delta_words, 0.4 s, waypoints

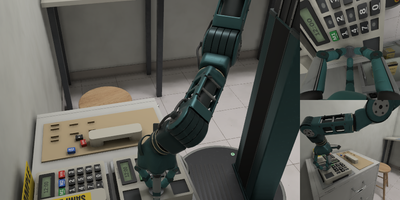R 14 635 504, 0 100 0, 85 0 -52, 24, tips 0 -20 152, 18 10 152, -18 10 152. Base. Camera 696, 0 58 81, 100 0 0

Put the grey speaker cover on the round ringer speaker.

R down 4 away 1 tipaway 0 close 14t500500500i498498498m502499499
